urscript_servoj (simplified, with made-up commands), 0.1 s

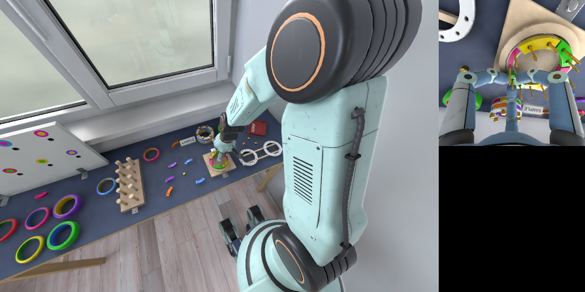R joints -1 16 128 15 15 -94, 388 28 23, 18 8 -98, 15 98 11, 14, tips 0 -15 132, 14 8 132, -12 7 132. Torso joints 183. Base. Camera 43 183 640, 51 -22 -83, -39 -92 0
servoj([-0.0220, 0.2740, 2.2401, 0.2654, 0.2700, -1.6380])
rq_move(230)
set_thumb([0.000, -0.015, 0.132])
set_index([0.014, 0.008, 0.132])
set_middle([-0.012, 0.007, 0.132])
set_torso([0.183])
set_base([0.000, 0.000, 0.0000])

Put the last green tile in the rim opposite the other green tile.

servoj([-0.0221, 0.2691, 2.2395, 0.2602, 0.2754, -1.6327])
rq_move(217)
set_thumb([0.000, -0.020, 0.132])
set_index([0.018, 0.010, 0.132])
set_middle([-0.016, 0.009, 0.132])
